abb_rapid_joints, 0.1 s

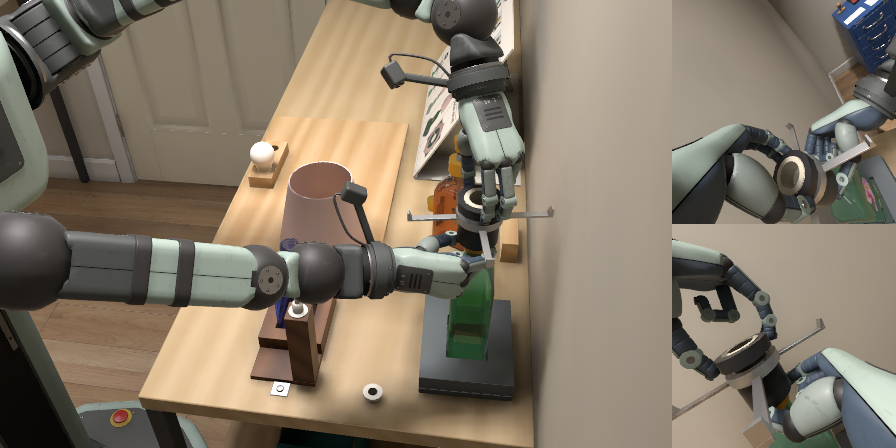R joints 89 -17 47 45 -8 23 30, 662 242 987, 25 95 -20, 97 -26 -1, 14, tips 13 21 104, 13 58 105, 5 38 53, -8 36 47. L joints 124 18 3 52 -29 -48 -36, 663 245 1054, 0 0 -100, -70 72 0, 47, tips 11 -10 104, 20 -69 105, 5 -69 105, -9 -36 46. Torso joints 726. Base. Camera 829 -372 1545, -38 67 -64, 89 46 -5
T_ROB_R: MoveAbsJ [89.3,-17.0,47.0,44.8,-7.7,23.4,29.7], vmax, fine, tool0;
T_ROB_R: g_MoveTo 14.0;
T_ROB_R: Set_thumb [13.0,21.4,104.0];
T_ROB_R: Set_index [12.8,58.1,104.8];
T_ROB_R: Set_middle [5.5,37.8,52.9];
T_ROB_R: Set_ring [-8.2,35.7,47.4];
T_ROB_L: MoveAbsJ [123.9,18.4,3.4,52.4,-28.9,-47.6,-36.2], vmax, fine, tool0;
T_ROB_L: g_MoveTo 46.6;
T_ROB_L: Set_thumb [11.3,-9.8,104.4];
T_ROB_L: Set_index [19.7,-68.6,105.2];
T_ROB_L: Set_middle [4.8,-69.2,104.9];
T_ROB_L: Set_ring [-8.8,-36.2,46.4];
Set_torso [726.3];
Set_base [0.0,0.0,0.0];

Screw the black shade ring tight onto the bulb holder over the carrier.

T_ROB_R: MoveAbsJ [89.2,-17.0,46.9,44.7,-7.7,23.2,29.7], vmax, fine, tool0;
T_ROB_R: g_MoveTo 0.1;
T_ROB_R: Set_thumb [17.2,60.2,84.0];
T_ROB_R: Set_index [20.5,18.9,82.8];
T_ROB_R: Set_middle [5.5,37.8,52.8];
T_ROB_R: Set_ring [-8.2,34.9,48.1];
T_ROB_L: MoveAbsJ [111.4,21.1,16.8,31.6,-33.7,-66.9,-44.5], vmax, fine, tool0;
T_ROB_L: g_MoveTo 32.1;
T_ROB_L: Set_thumb [13.1,-30.9,101.2];
T_ROB_L: Set_index [18.9,-58.6,104.1];
T_ROB_L: Set_middle [5.1,-59.7,103.0];
T_ROB_L: Set_ring [-8.8,-36.3,46.3];
